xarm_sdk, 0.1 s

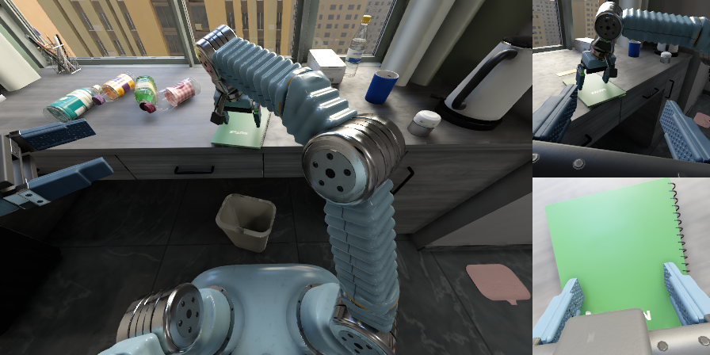R 550 65 790, 40 -8 -91, -20 -98 0, 94. L 264 266 925, 63 -77 -7, -77 -62 -11, 94. Camera 48 0 1105, 64 -1 -77, -2 -100 0
right.set_servo_cartesian([549.5, 64.9, 789.6, -179.9, -24.2, -11.3])
right.set_gripper_position(848)
left.set_servo_cartesian([263.6, 266.1, 925.5, -121.5, -82.5, -109.3])
left.set_gripper_position(850)

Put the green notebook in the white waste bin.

right.set_servo_cartesian([522.2, 53.8, 782.3, -180.1, -23.6, -11.4])
right.set_gripper_position(850)
left.set_servo_cartesian([264.0, 266.0, 925.2, -121.7, -82.4, -109.1])
